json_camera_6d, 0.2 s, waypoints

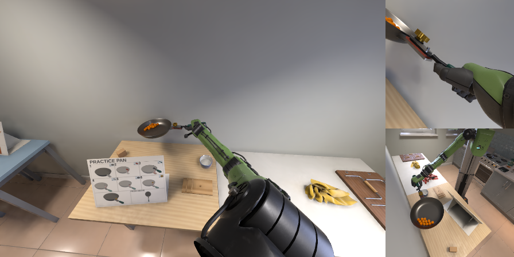R 19 11 927, 9 45 89, -20 -87 45, 0, tips 76 73 80, 19 41 63, 6 40 63, -9 37 59. Base. Head -46 40. Camera 853, 0 -77 -64
{"arm": {"position": [0.019, 0.011, 0.927], "rotation": [-0.976, 0.216, -0.013, -0.198, -0.869, 0.453], "gripper": 0.000, "thumb": [0.076, 0.073, 0.080], "index": [0.019, 0.041, 0.063], "middle": [0.006, 0.040, 0.063], "ring": [-0.009, 0.037, 0.059]}, "base": [0.000, 0.000, 0.000], "head": [-0.795, 0.693]}

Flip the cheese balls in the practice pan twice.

{"arm": {"position": [0.016, 0.007, 0.925], "rotation": [-0.977, 0.212, -0.021, -0.199, -0.874, 0.443], "gripper": 0.000, "thumb": [0.057, 0.095, 0.062], "index": [0.019, 0.044, 0.058], "middle": [0.006, 0.041, 0.062], "ring": [-0.011, 0.039, 0.057]}, "base": [0.000, 0.000, 0.000], "head": [-0.797, 0.694]}
